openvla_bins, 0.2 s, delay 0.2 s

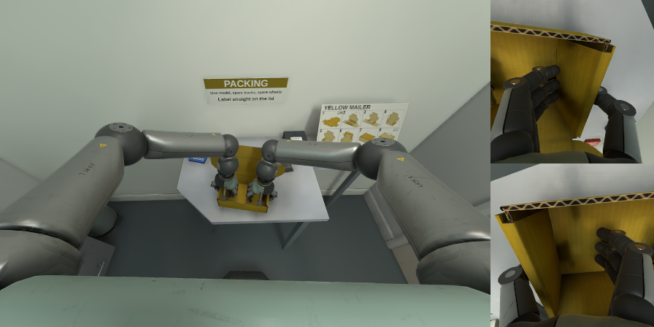R 71 154 819, -3 59 81, -99 -14 7, 70, tips 0 -45 145, 23 43 146, 0 43 147, -23 43 146. L -96 123 823, -15 52 84, -98 -18 -7, 36, tips 0 27 145, 23 -26 146, 0 -26 146, -23 -27 147. Base. Head 1 53. Camera 1565, 0 -60 -80

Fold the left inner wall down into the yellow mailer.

128 128 128 128 128 128 145 128 128 128 128 128 128 128 128 128 128 128 128 126 128 128 128 128 128 57 128 125 128 128 127 128 128 128 128 128 128 128 128 128 128 128 128
